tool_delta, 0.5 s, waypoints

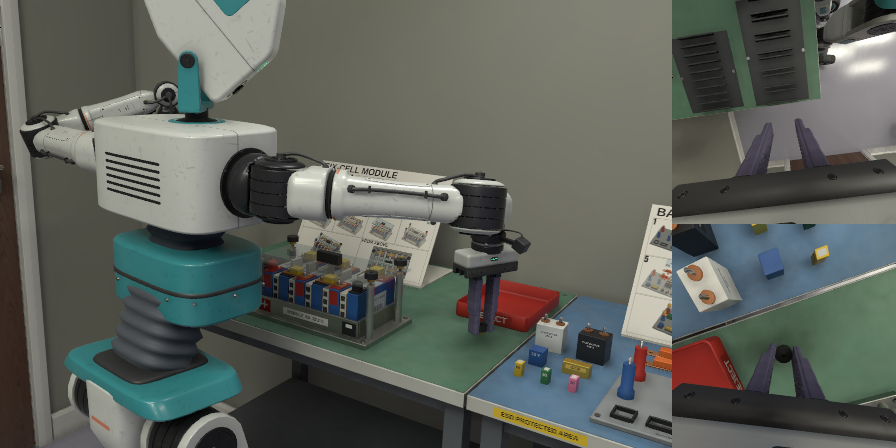R 312 543 1348, 0 100 0, -88 0 -47, 27. L -409 372 1731, 0 100 0, -57 0 -82, 38. Base. Camera 1399, 1 24 97, 100 -3 0

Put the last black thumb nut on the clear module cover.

R393603362499500501473 L500500500500500500500
